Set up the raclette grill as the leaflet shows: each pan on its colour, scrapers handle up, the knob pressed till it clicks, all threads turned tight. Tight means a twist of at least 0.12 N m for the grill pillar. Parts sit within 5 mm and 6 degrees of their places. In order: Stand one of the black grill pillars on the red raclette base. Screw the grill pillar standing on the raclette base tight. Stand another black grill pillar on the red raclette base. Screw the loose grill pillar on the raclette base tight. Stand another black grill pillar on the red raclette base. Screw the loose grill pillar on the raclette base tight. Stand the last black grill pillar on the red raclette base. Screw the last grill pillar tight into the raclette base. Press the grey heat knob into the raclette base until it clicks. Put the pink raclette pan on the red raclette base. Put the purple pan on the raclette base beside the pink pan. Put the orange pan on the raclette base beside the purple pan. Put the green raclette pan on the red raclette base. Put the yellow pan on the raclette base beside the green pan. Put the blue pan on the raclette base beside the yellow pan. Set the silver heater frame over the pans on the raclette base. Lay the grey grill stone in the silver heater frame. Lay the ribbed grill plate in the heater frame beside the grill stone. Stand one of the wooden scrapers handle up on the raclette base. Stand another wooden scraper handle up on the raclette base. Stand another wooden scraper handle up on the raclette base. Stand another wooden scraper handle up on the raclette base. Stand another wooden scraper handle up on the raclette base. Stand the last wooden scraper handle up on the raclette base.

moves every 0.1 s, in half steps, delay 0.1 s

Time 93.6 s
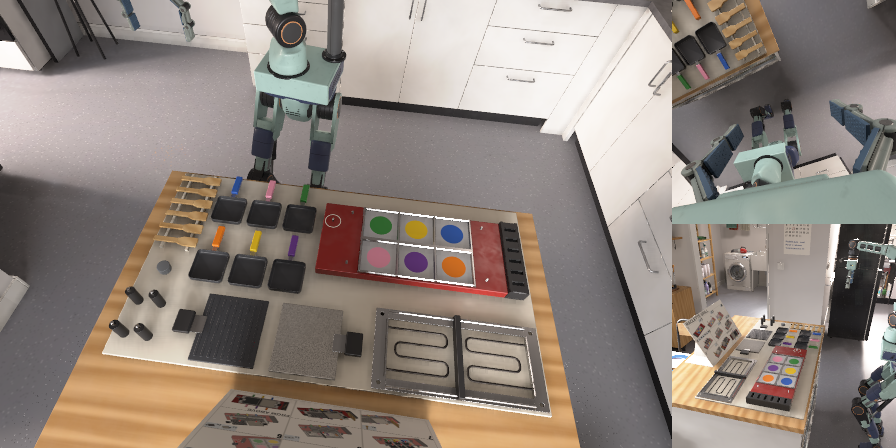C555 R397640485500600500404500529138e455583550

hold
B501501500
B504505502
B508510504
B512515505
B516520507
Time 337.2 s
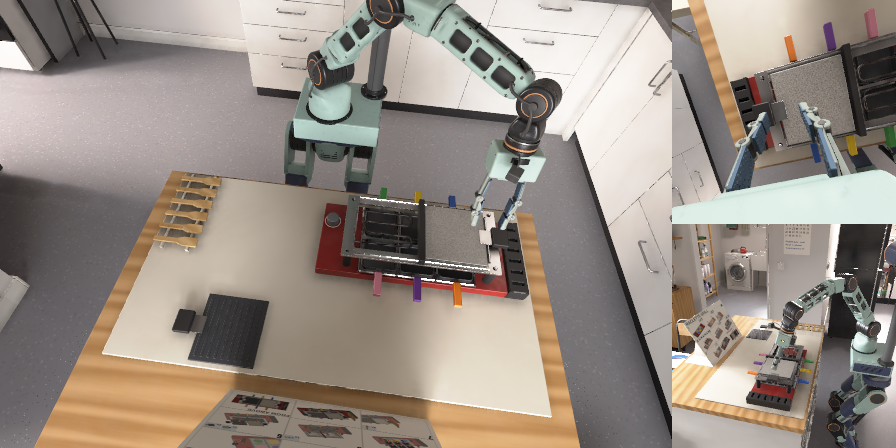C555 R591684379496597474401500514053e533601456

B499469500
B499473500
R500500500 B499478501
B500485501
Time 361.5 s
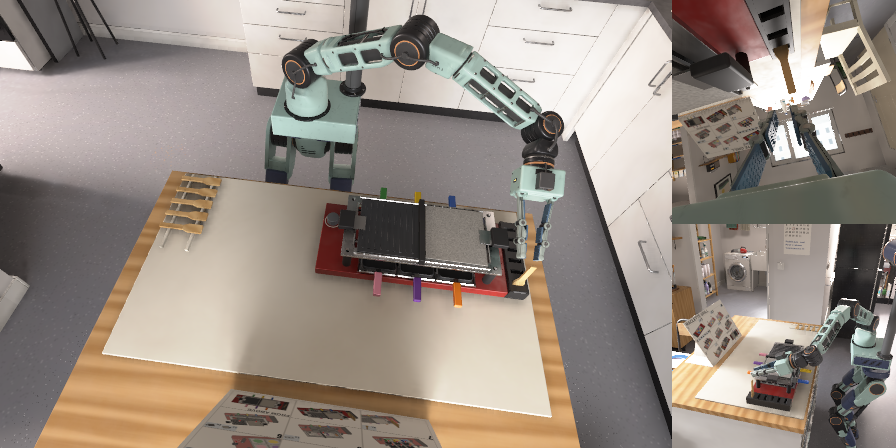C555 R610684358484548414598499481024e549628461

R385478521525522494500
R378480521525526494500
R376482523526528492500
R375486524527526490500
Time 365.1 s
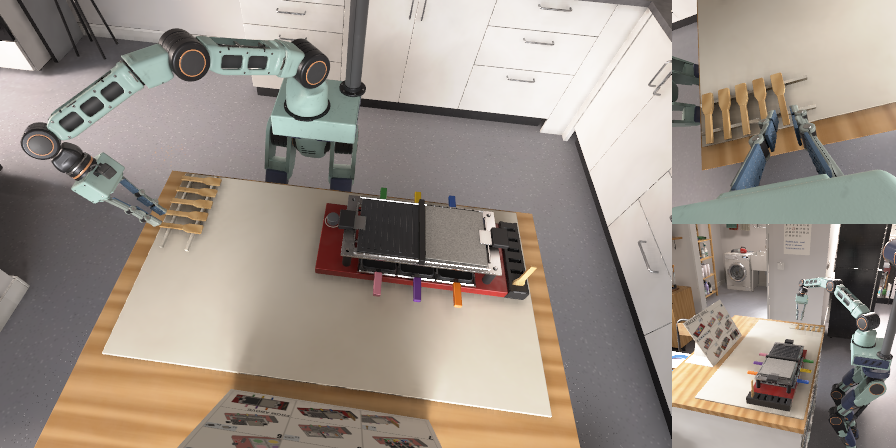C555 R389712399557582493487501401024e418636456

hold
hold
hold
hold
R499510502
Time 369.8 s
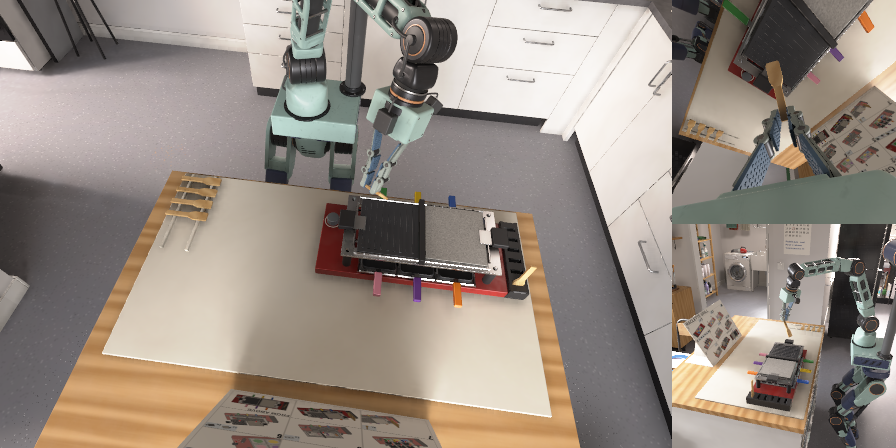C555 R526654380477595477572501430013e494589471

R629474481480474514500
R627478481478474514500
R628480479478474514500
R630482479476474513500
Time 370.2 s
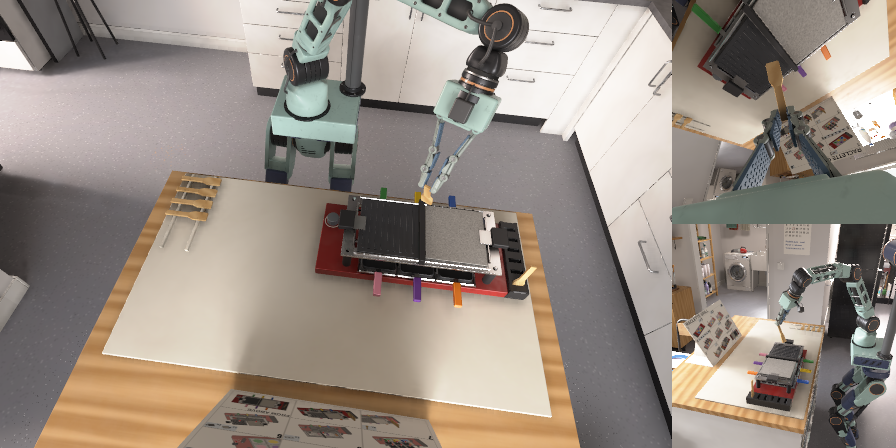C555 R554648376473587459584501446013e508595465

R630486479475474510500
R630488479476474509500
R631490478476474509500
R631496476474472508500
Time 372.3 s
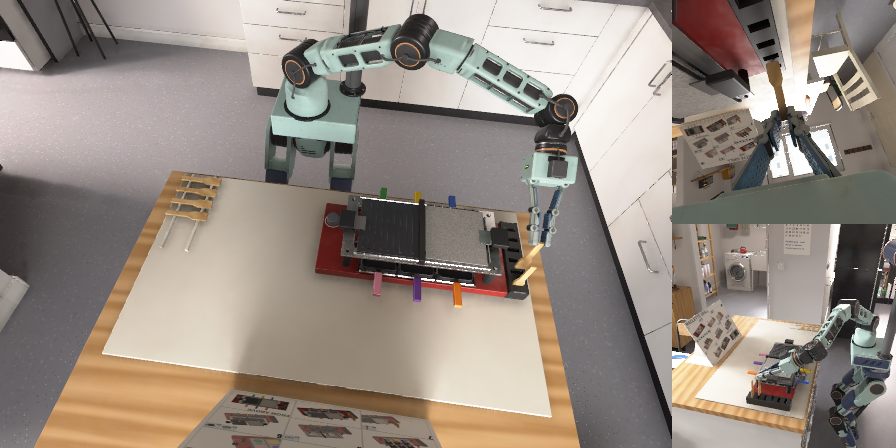C555 R619684366489557419599500486013e550627461

R498522495
R498528495
R499532497
R500534500
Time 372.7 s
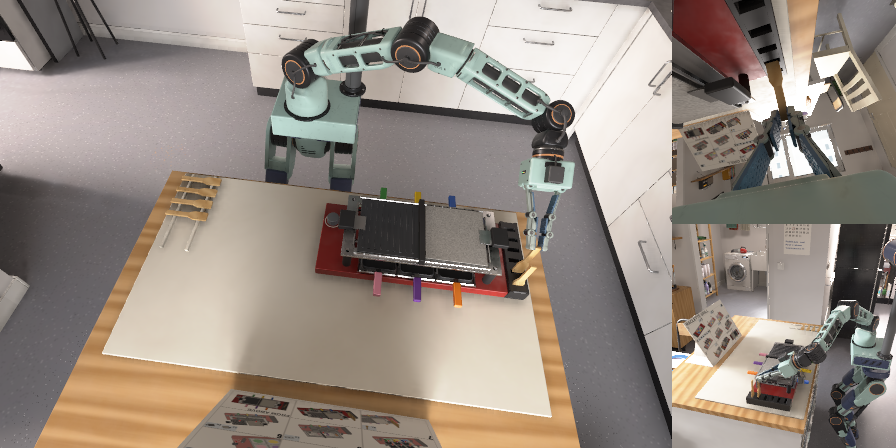C555 R619688365489557419599500486013e550629461

R500530500
R500522500502500501500
R500514500
R500508500
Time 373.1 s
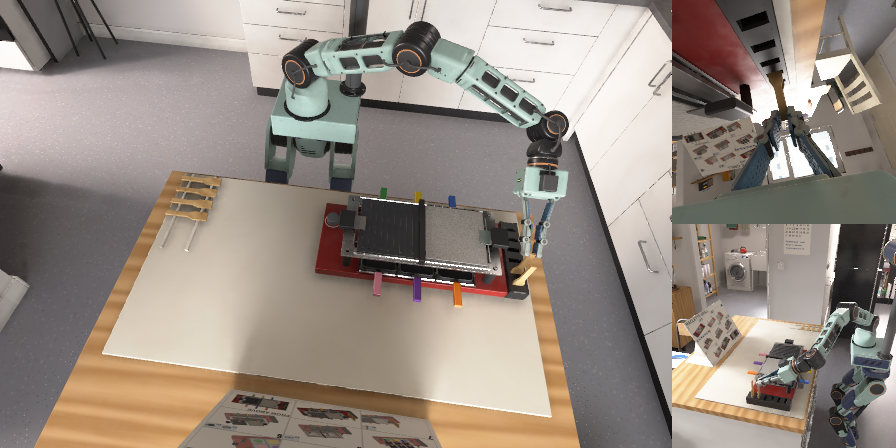C555 R619694365489558419599500486013e551631460

hold
hold
R500502500500500500511
hold
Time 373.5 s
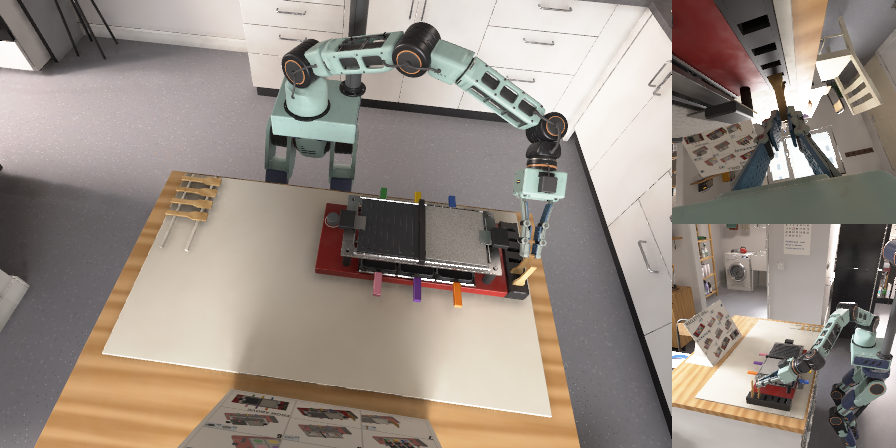C555 R619695365489558419599500486013e551631460

hold
hold
R500494500
R500486500
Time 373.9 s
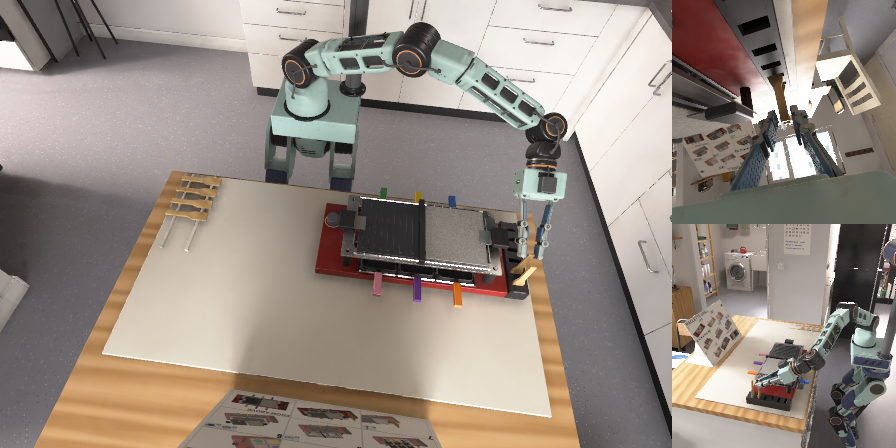C555 R619695365489558419599500486024e551631460

R497472501502502501500
R491458501502504501500
R475448504507514498500
R451450508517528495500
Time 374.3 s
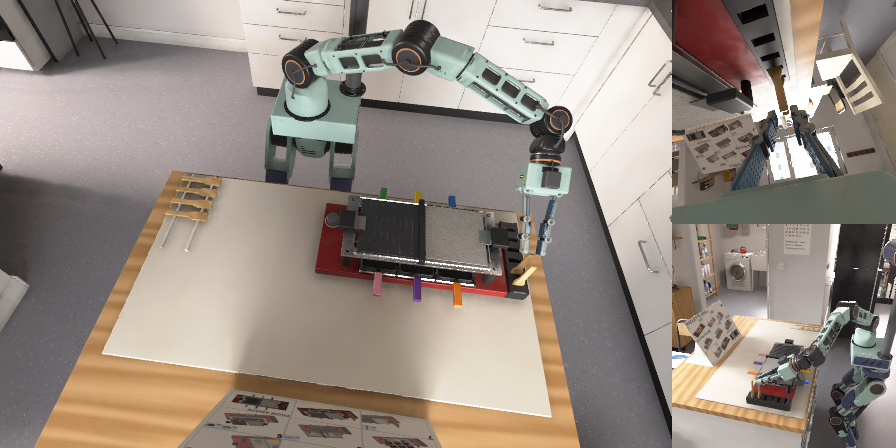C555 R618690365488558420599500485024e550630460

R425460514526544492500
R402472521534558488500
R386480524538566481500
R381484526536568476500
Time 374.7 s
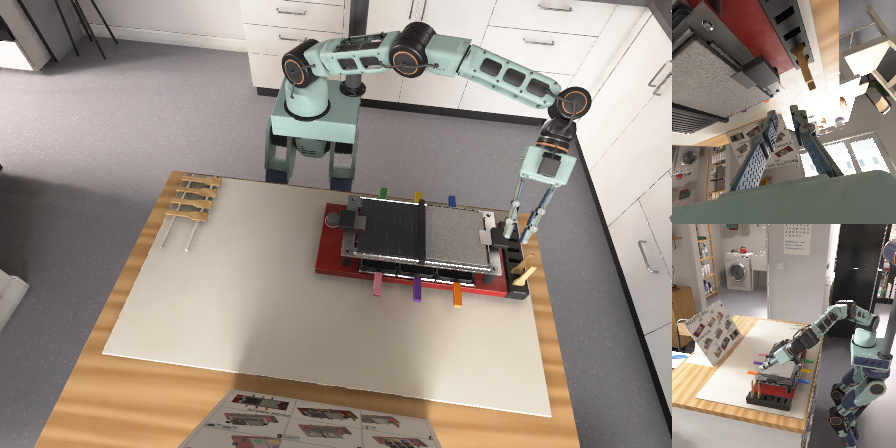C555 R602680368470573438589499455024e549631457

R376484527533572473500
R376484529528574469500
R378488530521574469500e387426467
R376490529515574469500e375418482
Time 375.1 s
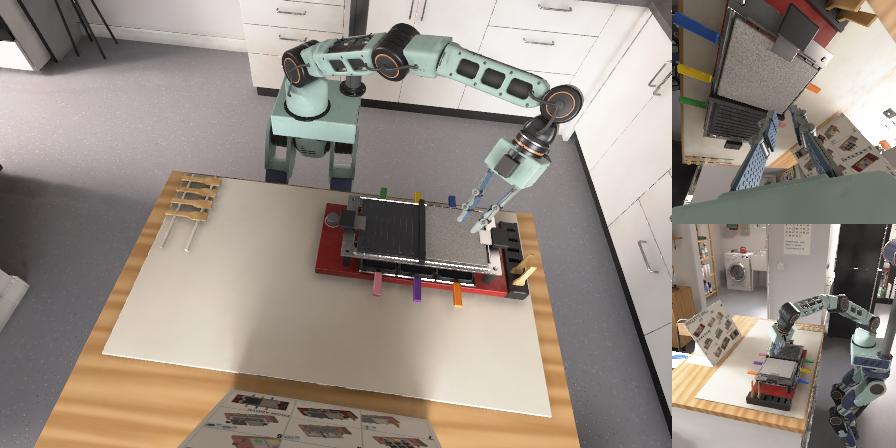C555 R577677374465591476555499416024e535624448

R376494527510574470500
R374496526506576470500
R376496527504574472500
R376498527498574474500
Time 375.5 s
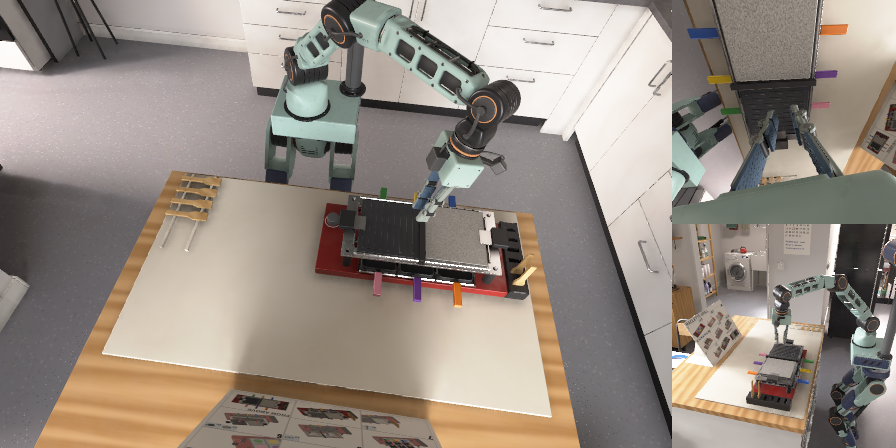C555 R549676379481598498502498400024e507605449

R377500525496574480500
R375504524496574486500
R376508523496574492500
R376510523498572499500
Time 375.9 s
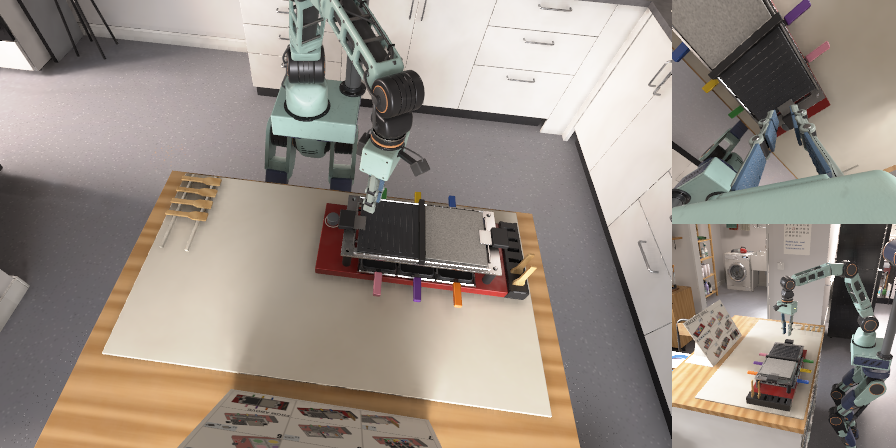C555 R522676385498600500447499415024e489592465

R375512524499574502500
R376514523502572501500
R376516523506572502500
R376520523509572503500
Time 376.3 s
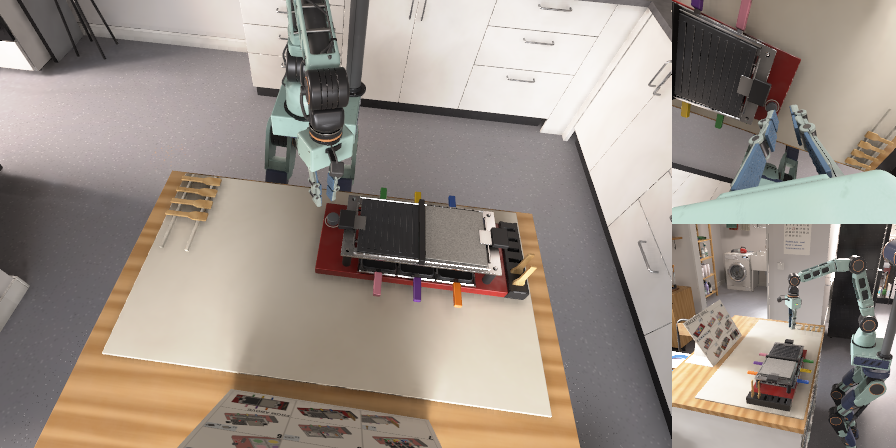C555 R494678390500600500410499456024e483587475

R375524524513572505500
R379526526518570502500
R380530524522570499500
R380530522523570495500
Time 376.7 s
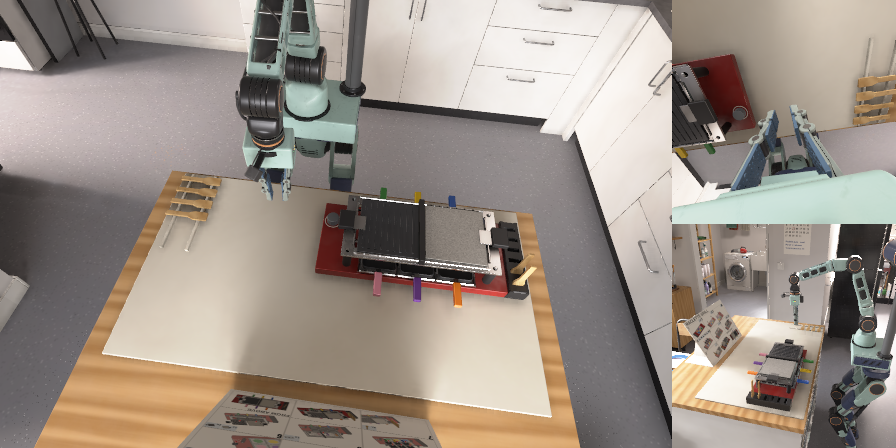C555 R467683396501600510401500510024e478588472

R380532522524570491500
R382534523524570487500
R382536523520570484500
R384538523519568481500
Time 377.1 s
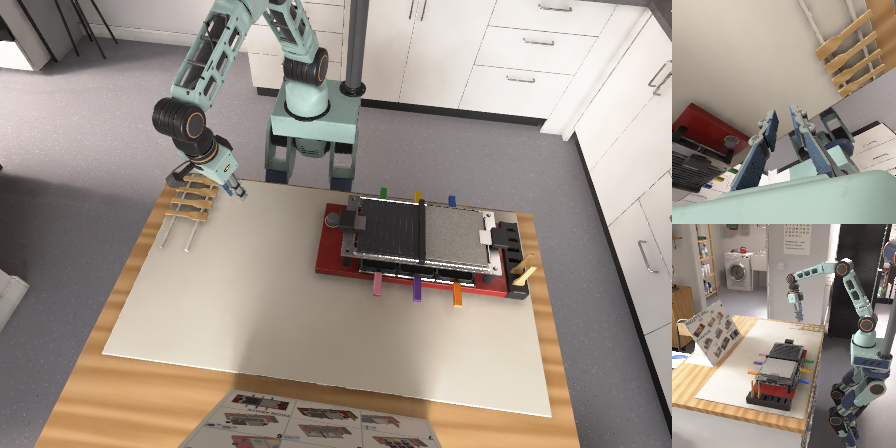C555 R441690401517596523420499561024e465597460

R384542523519570477500
R385544521514568471500
R385544521510568470500
R389544521506566470500
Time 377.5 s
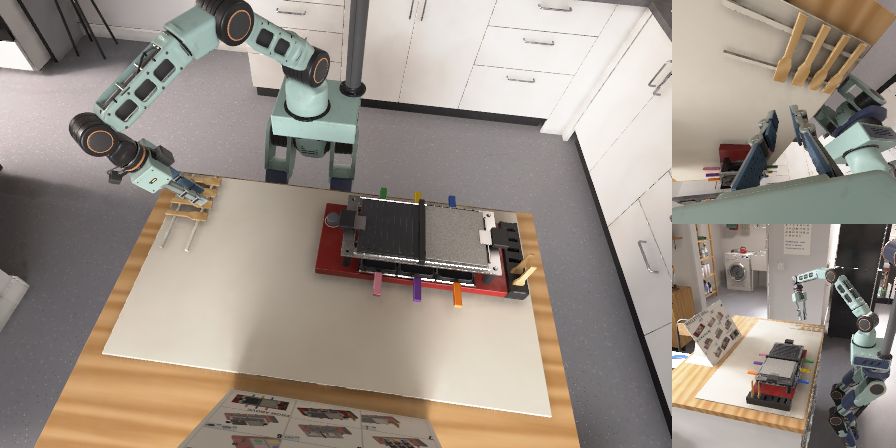C555 R415699406546587520462499593024e443613451

R401542517503560473500
R419538514500548477500
R446528509497532484500
R469518504496518492500
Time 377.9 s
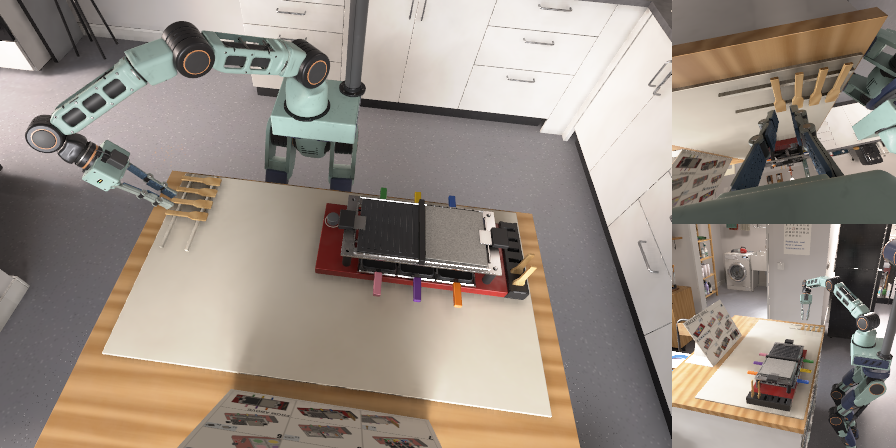C555 R393708410567574497505499600024e420634455

R487508500499510497500
hold
hold
hold
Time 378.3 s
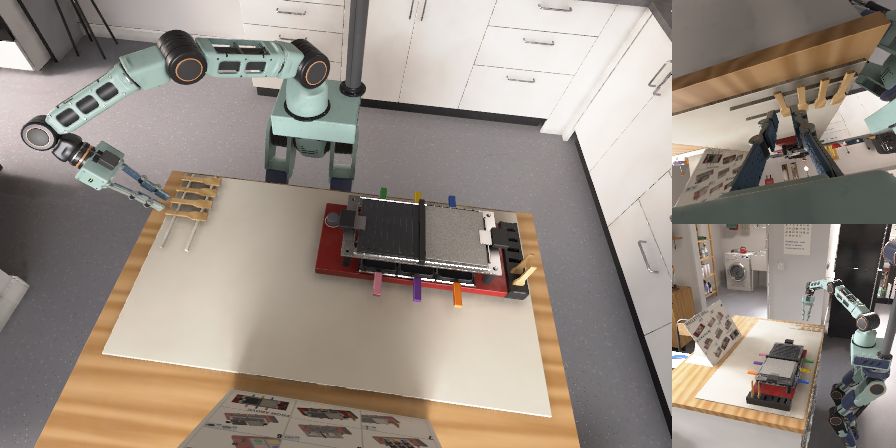C555 R389711411570571490515499599024e415639458

hold
hold
R501508498
R499516496500498500500
R499524496
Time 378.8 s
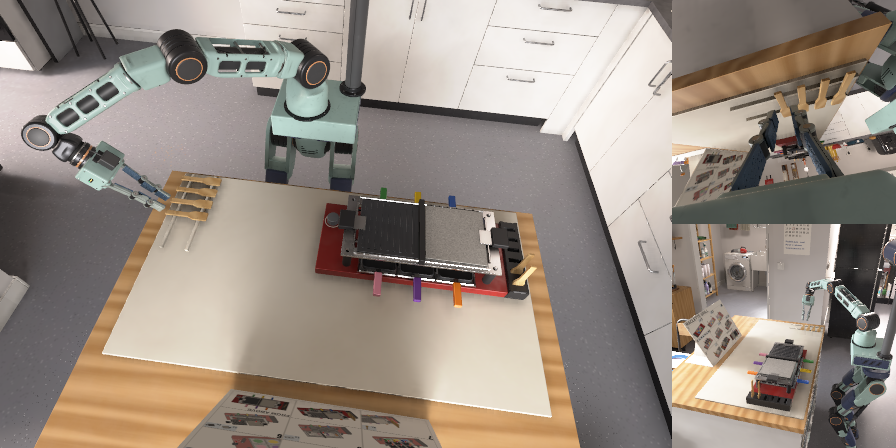C555 R389711411569571490515499599024e415639458

R501530498498498499500
R501530498
R500526500
R500518500
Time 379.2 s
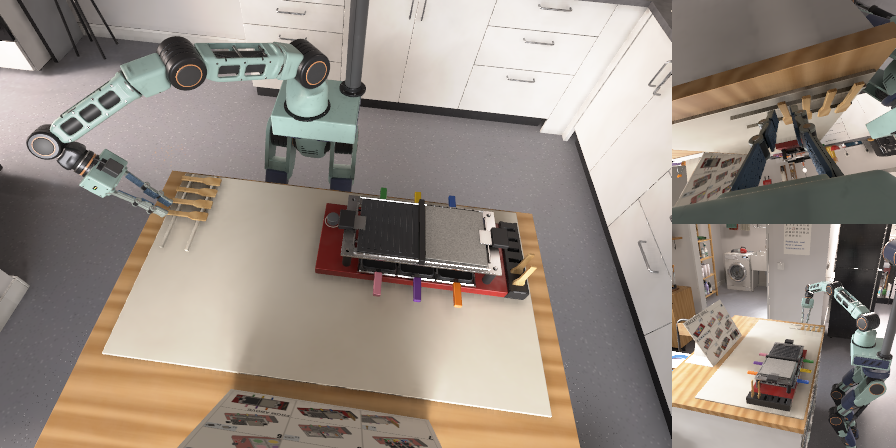C555 R389717410570571491513500599024e414643457

R500510500
R498506499
hold
R500500500
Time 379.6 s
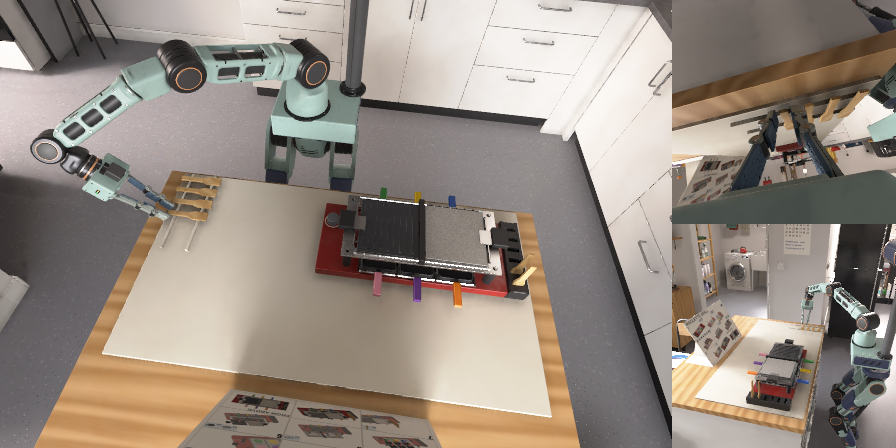C555 R389720410570571491513500599024e414644457

R500498500500500500482
hold
R500500500
hold
hold
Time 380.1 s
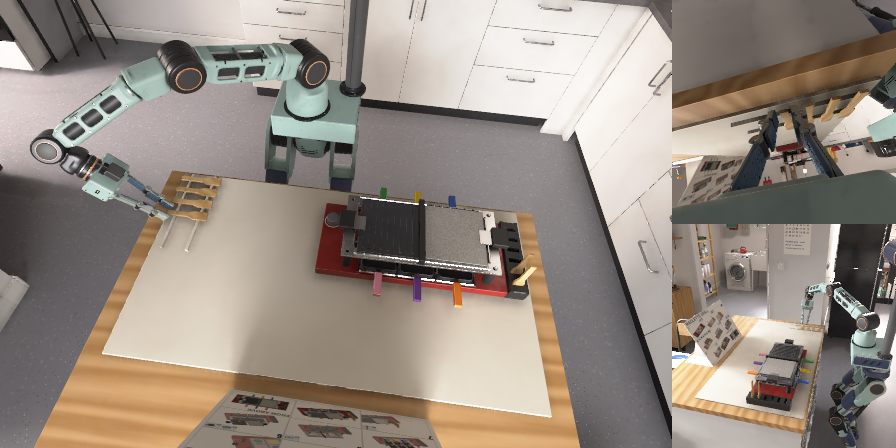C555 R389720410570571491513500599024e414644457

hold
hold
hold
hold
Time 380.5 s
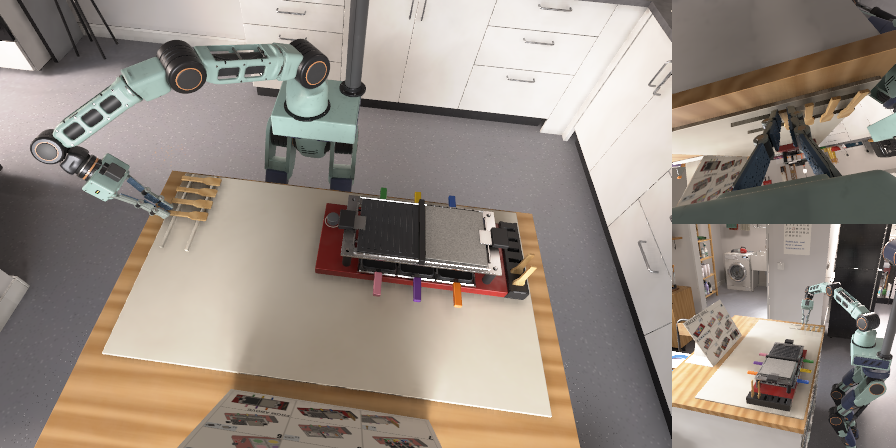C555 R389720410570571491513500599013e414644457

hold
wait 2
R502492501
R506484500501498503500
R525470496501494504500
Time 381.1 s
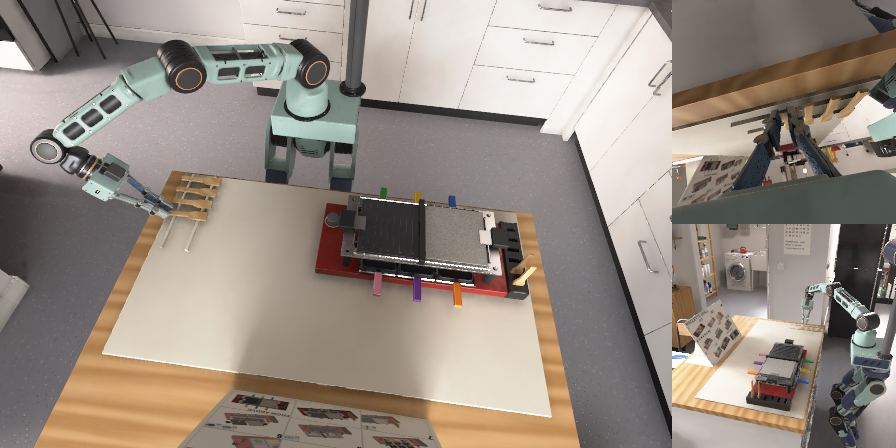C555 R389719410570571491513500599013e414644457

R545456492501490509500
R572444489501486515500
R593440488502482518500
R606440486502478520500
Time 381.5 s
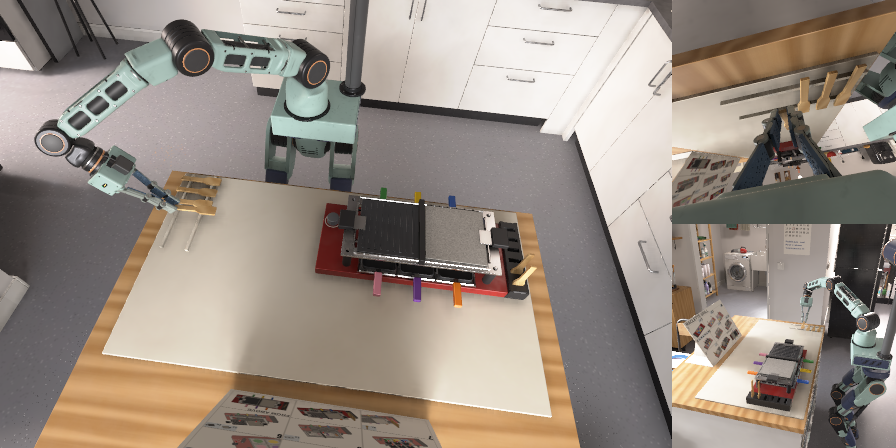C555 R399711408565576495507501600013e424628455

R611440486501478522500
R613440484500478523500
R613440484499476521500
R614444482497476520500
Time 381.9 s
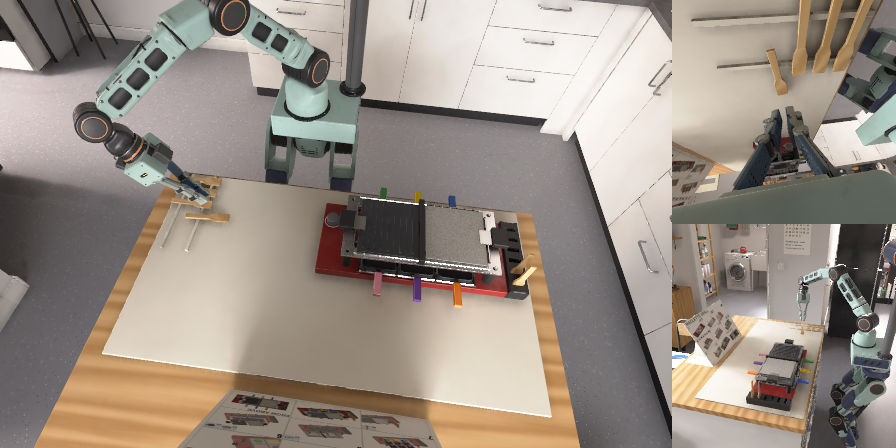C555 R423697405551586505491500600005e447605457

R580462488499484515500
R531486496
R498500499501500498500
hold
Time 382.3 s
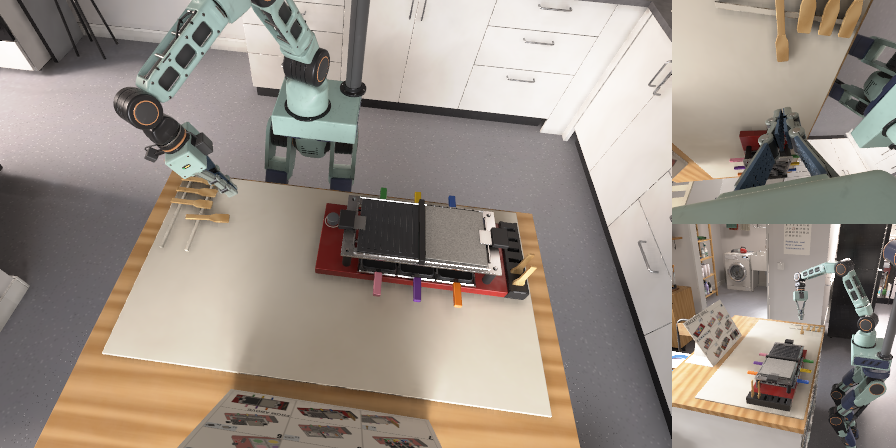C555 R440689403540591509479500598002e461596462

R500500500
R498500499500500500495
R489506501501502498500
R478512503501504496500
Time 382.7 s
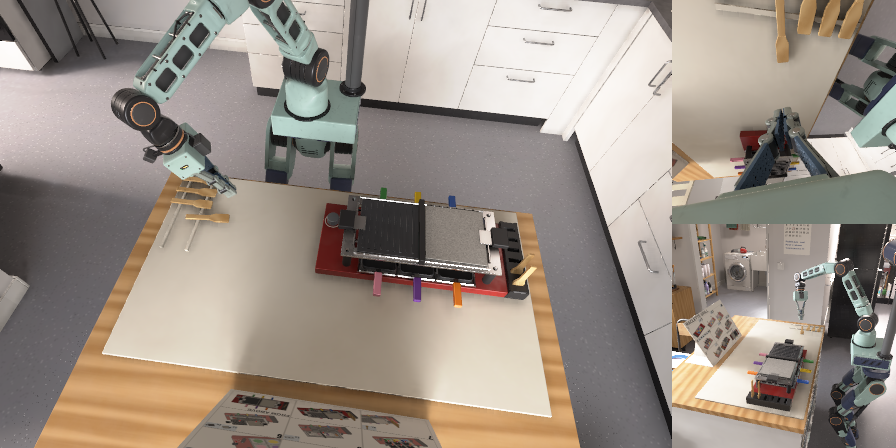C555 R439689403541591509479500598002e461596462

R459526503501506492500
R442536503502508488500
R426546506503510484500
R417552507502510482523
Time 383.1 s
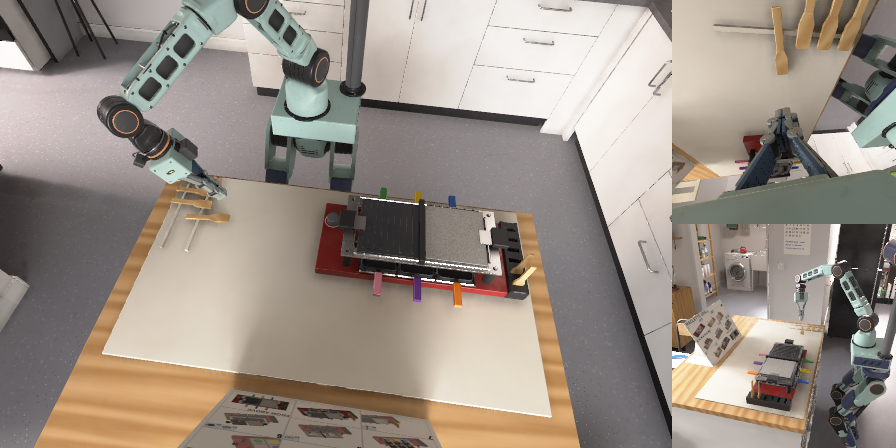C555 R431694403547588508483500599000e454602458

R415554507500512481500
R420552506501512484500
R435544505500508487500
R452536504499506489500
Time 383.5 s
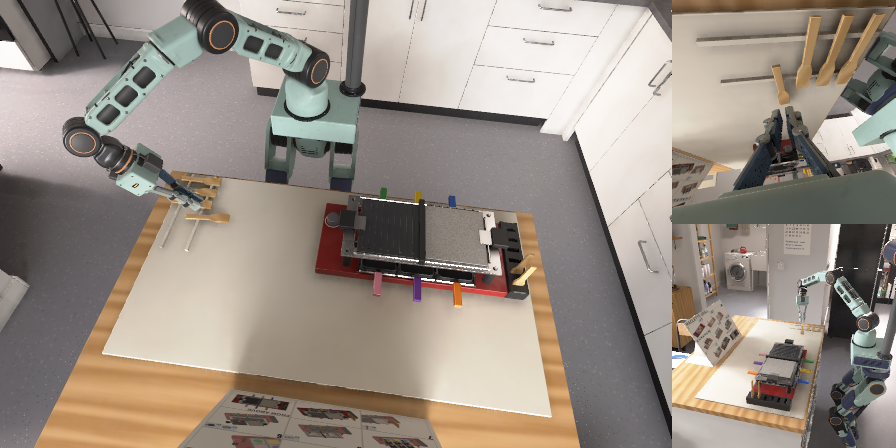C555 R413706405559580506492499600015e436618452

R472524503500504494500
R487514500
hold
R498502499
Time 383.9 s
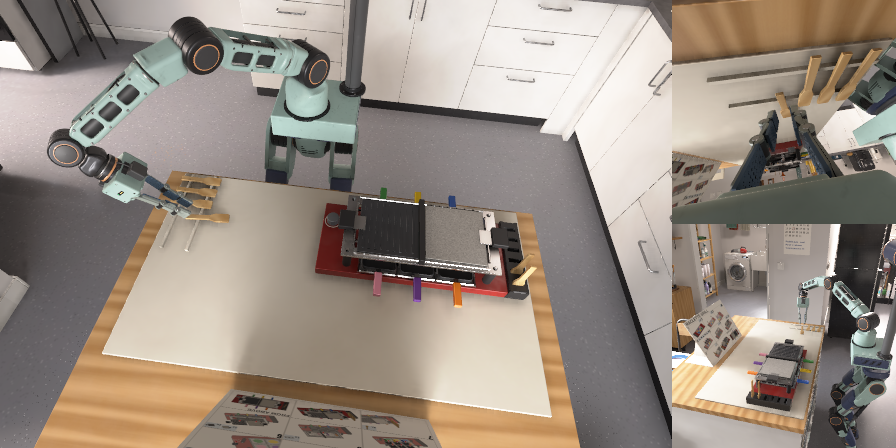C555 R405712405564577504494499600023e428628451

hold
hold
hold
R499506502500502500500
R497516503499504502500
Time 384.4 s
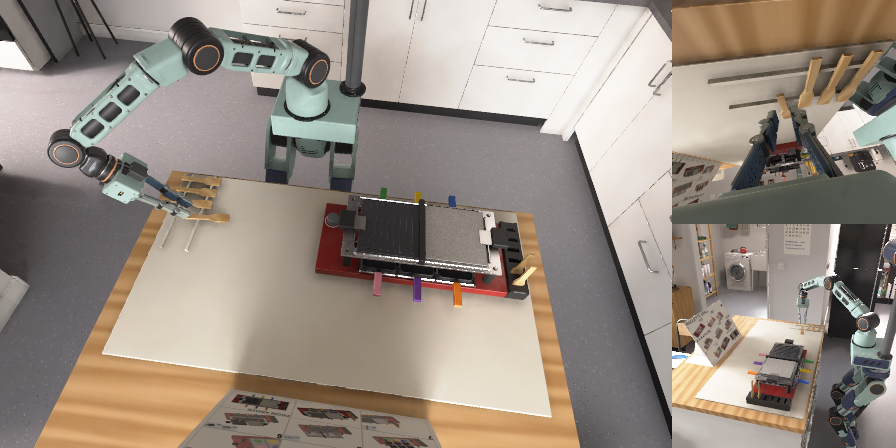C555 R405712405563577504495500600023e428628451

R495526502501504503500
R496530501501504503500
R498526499
R500516500
